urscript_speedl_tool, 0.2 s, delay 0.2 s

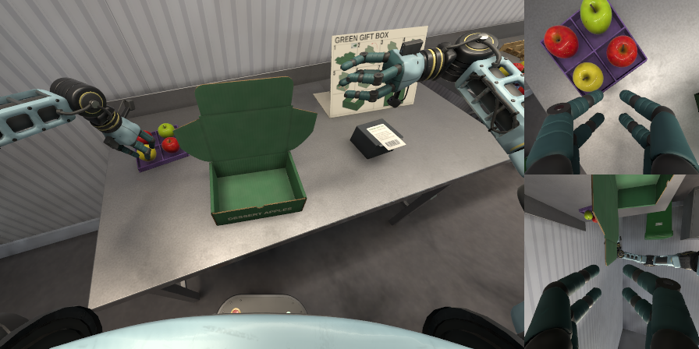R 191 231 422, -98 21 0, 0 -1 -100, 30, tips 19 -24 131, 19 23 131, -19 23 131, -19 -23 131. L -370 455 422, 4 97 24, 98 0 -18, 21, tips 19 18 131, 19 -19 131, -19 -18 131, -19 18 131. Base. Head 0 54. Camera 561, 0 81 58, 100 0 0

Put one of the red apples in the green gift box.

speedl(in_tool([-0.003, -0.001, 0.000, 0.00, 0.00, 0.00]), a=5) # right
rq_move(185) # right
set_thumb([0.000, 0.000, 0.000]) # right
set_index([0.000, 0.000, 0.000]) # right
set_middle([0.000, 0.000, 0.000]) # right
set_ring([0.000, 0.000, 0.000]) # right
speedl(in_tool([0.000, 0.000, 0.000, 0.00, 0.00, 0.00]), a=5) # left
rq_move(209) # left
set_thumb([0.000, 0.000, 0.000]) # left
set_index([0.000, 0.000, 0.000]) # left
set_middle([0.000, 0.000, 0.000]) # left
set_ring([0.000, 0.000, 0.000]) # left
set_base([-0.013, 0.053, -0.34])
set_head([0.00, 0.00])
